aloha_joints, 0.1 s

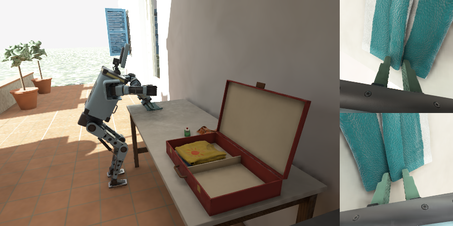R joints 120 29 -106 133 48 -90 20, 438 -96 833, 54 -2 -84, 84 -2 54, 24. L joints 121 42 -107 137 45 -81 10, 448 147 832, 53 -3 -85, -85 3 -53, 23. Torso joints 354. Base. Camera -73 -2227 1480, 30 90 -31, 94 -33 -3
[2.116, 0.736, -1.872, 2.385, 0.792, -1.420, 0.166, 0.21, 2.099, 0.508, -1.846, 2.327, 0.835, -1.566, 0.349, 0.22, 0.354, 0.000, 0.000, 0.000]

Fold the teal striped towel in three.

[2.134, 0.740, -1.843, 2.356, 0.932, -1.399, 0.109, 0.28, 2.104, 0.529, -1.804, 2.304, 0.954, -1.529, 0.294, 0.25, 0.354, 0.000, 0.000, 0.000]
